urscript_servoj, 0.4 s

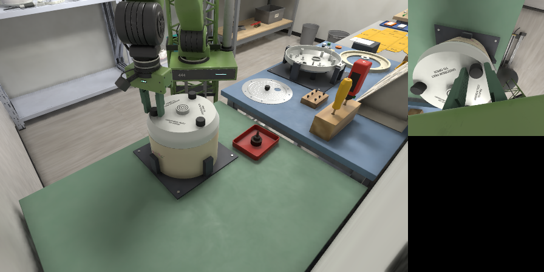R joints 10 29 108 0 43 17, 775 -123 178, 1 0 -100, -45 -89 0, 33. Torso joints 568. Base. Camera 1347 -14 585, -75 4 -66, 5 100 0
servoj([0.1707, 0.5065, 1.8804, -0.0011, 0.7492, 0.2997])
rq_move(173)
set_torso([0.568])
set_base([0.000, 0.000, 0.0000])

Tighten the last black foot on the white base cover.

servoj([0.1719, 0.5065, 1.8804, 0.0042, 0.7497, -0.3501])
set_base([0.000, 0.000, -0.0001])
